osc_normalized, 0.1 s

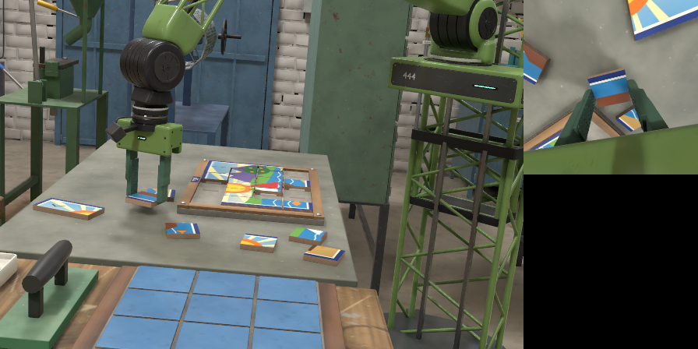R 997 -118 15, 0 0 -100, 28 -96 0, 54. Base. Camera 1869 878 391, -75 -62 -24, -65 75 8

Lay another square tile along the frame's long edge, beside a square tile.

[-0.084, 0.035, 0.038, 0.001, 0.000, 0.139, 0.17, 0.000, 0.000, 0.000]
